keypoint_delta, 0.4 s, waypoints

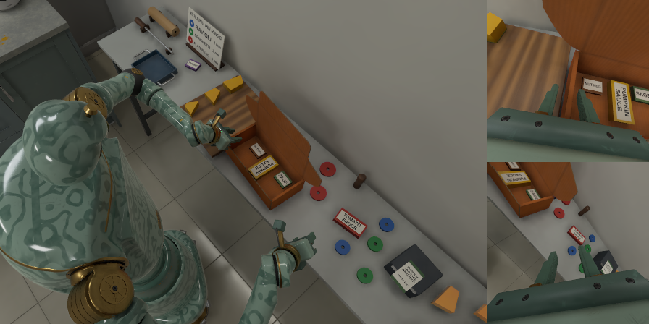R 163 992 280, 46 70 55, 78 -61 12, 40. L -40 1150 725, 59 70 41, 57 1 -82, 36. Base. Camera 1227, -1 88 47, 100 1 0

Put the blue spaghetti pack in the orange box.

R500500500 L502505502501501500501501500 B500500500
